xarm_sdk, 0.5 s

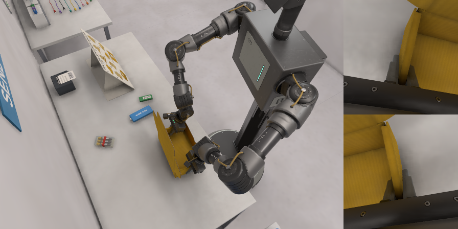R 519 8 38, 42 6 -91, 14 -99 0, 9. L 488 252 37, 41 6 -91, 14 -99 0, 9. Base. Camera 683 679 1289, -14 -53 -84, -97 25 0
right.set_servo_cartesian([519.2, 8.2, 37.5, -179.9, -25.2, 7.8])
right.set_gripper_position(69)
left.set_servo_cartesian([488.4, 251.7, 36.8, 179.9, -24.5, 7.9])
left.set_gripper_position(69)
base.move(0.0, 0.0, 0.0)

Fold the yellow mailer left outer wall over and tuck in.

right.set_servo_cartesian([516.1, 8.2, 40.1, -180.0, -25.1, 7.8])
right.set_gripper_position(0)
left.set_servo_cartesian([485.4, 252.1, 38.8, 180.1, -25.0, 7.9])
left.set_gripper_position(0)
base.move(39.4, 0.0, -0.1)
